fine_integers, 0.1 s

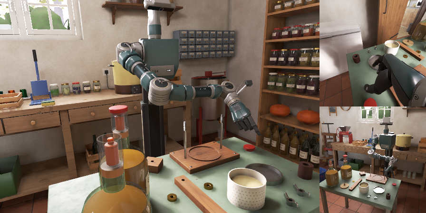R 515 313 130, 32 51 -80, 85 -53 1, 43, tips 15 7 124, 15 86 125, 6 43 74, -10 41 66, -21 39 59. Base. Camera 1228 -298 455, -94 25 -24, 27 96 -4
51479,31310,13014,-23801,-13301,-7913,4261,1517,730,12400,1523,8642,12545,607,4339,7429,-1018,4052,6629,-2105,3927,5938,0,0,0

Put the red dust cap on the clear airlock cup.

47411,32612,9667,-23419,-13621,-7922,4238,1512,741,12402,1527,8661,12545,572,4329,7351,-1024,4071,6636,-2146,3915,5878,1,0,2
